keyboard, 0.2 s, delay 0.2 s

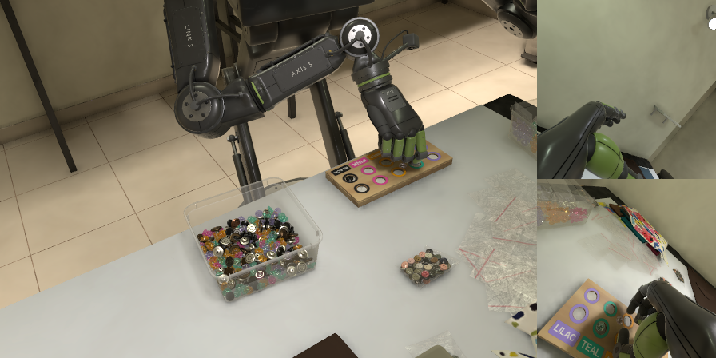R 184 572 746, 0 100 -1, 49 -1 -87, 12, tips 18 28 106, 17 66 108, 6 43 75, -10 40 66, -21 39 59. L 294 212 619, -79 11 -60, -57 22 79, 96, tips 15 12 123, 21 -106 124, 4 -106 125, -13 -107 122, -28 -104 102. Camera 602, -5 62 78, 100 9 0

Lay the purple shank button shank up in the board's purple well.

R> d2 f6 s2 x1
